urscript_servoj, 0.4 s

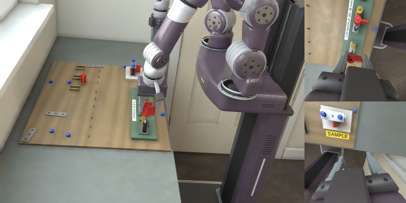R joints 38 16 13 128 1 23 -59, 288 -367 145, 0 1 -100, 34 -94 -1, 68. L joints 3 1 50 107 28 26 -117, 342 155 108, -1 -21 -98, -100 -1 1, 44. Torso joints 707. Base. Camera 448 1184 759, -9 -85 -52, -99 5 11
servoj([0.6705, 0.2790, 0.2322, 2.2286, 0.0212, 0.4058, -1.0325]) # right
rq_move(71) # right
servoj([0.0468, 0.0108, 0.8729, 1.8639, 0.4875, 0.4569, -2.0502]) # left
rq_move(136) # left
set_torso([0.707])
set_base([0.000, 0.000, 0.0000])

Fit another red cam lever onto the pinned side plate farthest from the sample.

servoj([0.0417, 0.0240, 0.9107, 1.8453, 0.5253, 0.4292, -2.0967]) # left
rq_move(163) # left
